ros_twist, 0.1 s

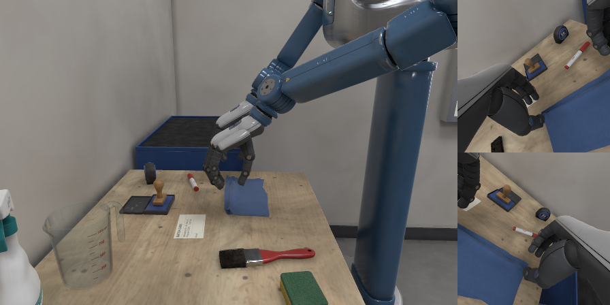R 515 217 102, -3 1 -100, 100 3 -3, 38, tips 21 37 176, 30 96 178, 5 96 178, -18 97 173, -39 100 155. L 509 439 102, -1 0 -100, -100 -3 1, 38, tips 21 -37 176, 30 -96 178, 6 -96 178, -18 -97 173, -39 -100 155. Camera 465 1321 462, 5 -95 -30, -100 -6 0

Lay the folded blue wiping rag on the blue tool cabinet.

right_twist: {linear: {x: 0.006, y: 0.001, z: -0.063}, angular: {x: 0.00, y: 0.00, z: 0.00}}
right_gripper: {position: 0.038}
right_thumb: {thumb_x: 0.000, thumb_y: 0.000, thumb_z: 0.000}
right_index: {index_x: 0.000, index_y: 0.000, index_z: 0.000}
right_middle: {middle_x: 0.000, middle_y: 0.000, middle_z: 0.000}
right_ring: {ring_x: 0.000, ring_y: 0.000, ring_z: 0.000}
right_little: {little_x: 0.000, little_y: 0.000, little_z: 0.000}
left_twist: {linear: {x: 0.018, y: -0.001, z: -0.065}, angular: {x: 0.00, y: 0.00, z: 0.00}}
left_gripper: {position: 0.038}
left_thumb: {thumb_x: 0.000, thumb_y: 0.000, thumb_z: 0.000}
left_index: {index_x: 0.000, index_y: 0.000, index_z: 0.000}
left_middle: {middle_x: 0.000, middle_y: 0.000, middle_z: 0.000}
left_ring: {ring_x: 0.000, ring_y: 0.000, ring_z: 0.000}
left_little: {little_x: 0.000, little_y: 0.000, little_z: 0.000}
